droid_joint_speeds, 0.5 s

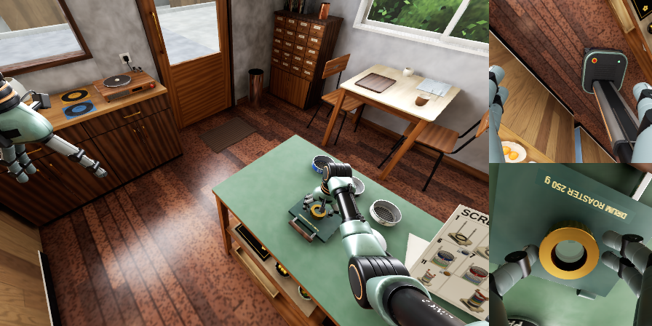R joints 27 8 64 7 -91 -69, 562 -305 46, 0 0 -100, 42 91 0, 64, tips 0 -41 145, 12 40 147, -12 40 146. L joints -5 143 117 -42 65 -73, 411 362 472, 0 0 -100, 0 -100 0, 126, tips 0 75 145, 12 -74 147, -12 -74 147. Torso joints 820. Base. Camera 134 0 782, 69 -1 -72, -2 -100 0

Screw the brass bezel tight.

[0.01, -0.01, -0.02, -0.01, 0.00, -1.95, 0.56, 0.000, 0.010, 0.002, 0.000, -0.014, 0.000, 0.000, -0.015, 0.002, 0.00, 0.00, 0.00, 0.00, 0.00, 0.00, 0.00, 0.000, 0.000, 0.000, 0.000, 0.000, 0.000, 0.000, 0.000, 0.000, 0.000, 0.000, 0.000, 0.000]
